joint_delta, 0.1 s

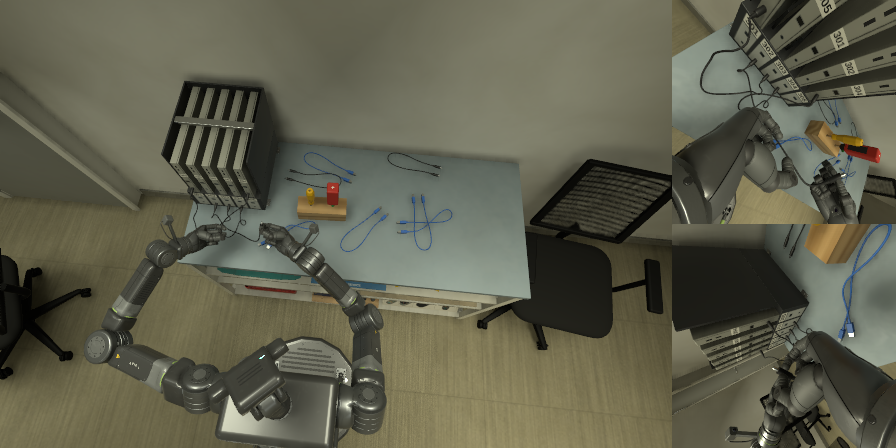R joints 54 2 -42 98 42 -54 143, 552 175 219, 16 95 25, 60 11 -79, 0, tips 18 34 106, 19 55 108, 7 45 63, -10 43 56, -22 42 51. L joints 54 76 -37 106 101 -52 100, 533 284 188, 26 -94 -22, -62 -33 71, 18, tips 17 -23 107, 17 -70 108, 6 -43 75, -10 -40 66, -21 -39 59. Torso joints 195. Base. Camera 159 -122 1354, 35 3 -93, 11 -99 1

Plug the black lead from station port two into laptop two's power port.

R506506492501502505509499t501506497i501494496m500499500r500500500l500500500 L478466503500618560438501t500500500i500500500m500500500r500500499l501500500 B500500500
